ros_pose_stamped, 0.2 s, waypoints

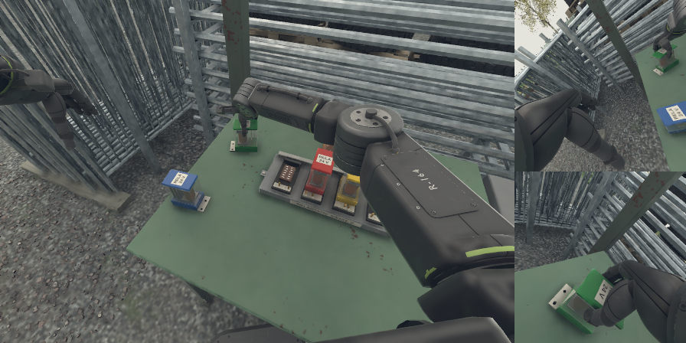R 712 -37 87, 1 6 -100, 99 -10 0, 45, tips 13 11 104, 17 69 106, 3 69 105, -11 68 102, -24 68 92. L 495 280 298, 0 0 -100, -100 0 0, 81, tips 13 10 103, 18 -89 104, 3 -90 105, -11 -90 102, -24 -88 86. Base. Camera 130 -8 556, 64 -8 -77, -12 -99 0
right_pose: {position: {x: 0.7124, y: -0.0368, z: 0.0873}, orientation: {x: -0.742, y: -0.670, z: -0.025, w: 0.020}}
right_gripper: {position: 0.0454}
right_thumb: {thumb_x: 0.0135, thumb_y: 0.0109, thumb_z: 0.1042}
right_index: {index_x: 0.0174, index_y: 0.0690, index_z: 0.1055}
right_middle: {middle_x: 0.0032, middle_y: 0.0689, middle_z: 0.1050}
right_ring: {ring_x: -0.0108, ring_y: 0.0685, ring_z: 0.1022}
right_little: {little_x: -0.0236, little_y: 0.0678, little_z: 0.0917}
left_pose: {position: {x: 0.4951, y: 0.2797, z: 0.2977}, orientation: {x: 0.707, y: -0.707, z: 0.000, w: 0.001}}
left_gripper: {position: 0.0806}
left_thumb: {thumb_x: 0.0126, thumb_y: 0.0103, thumb_z: 0.1033}
left_index: {index_x: 0.0178, index_y: -0.0890, index_z: 0.1043}
left_middle: {middle_x: 0.0034, middle_y: -0.0895, middle_z: 0.1052}
left_ring: {ring_x: -0.0106, ring_y: -0.0901, ring_z: 0.1021}
left_little: {little_x: -0.0237, little_y: -0.0879, little_z: 0.0857}
base: {forward: 0.0000, left: 0.0000, turn_left: 0.000}

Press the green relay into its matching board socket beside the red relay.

right_pose: {position: {x: 0.7092, y: -0.0395, z: 0.1102}, orientation: {x: -0.736, y: -0.676, z: -0.026, w: 0.021}}
right_gripper: {position: 0.0304}
right_thumb: {thumb_x: 0.0153, thumb_y: 0.0464, thumb_z: 0.0943}
right_index: {index_x: 0.0176, index_y: 0.0507, index_z: 0.1026}
right_middle: {middle_x: 0.0032, middle_y: 0.0568, middle_z: 0.1030}
right_ring: {ring_x: -0.0105, ring_y: 0.0647, ring_z: 0.1017}
right_little: {little_x: -0.0233, little_y: 0.0651, little_z: 0.0918}
left_pose: {position: {x: 0.4960, y: 0.2798, z: 0.2974}, orientation: {x: 0.707, y: -0.707, z: 0.000, w: 0.001}}
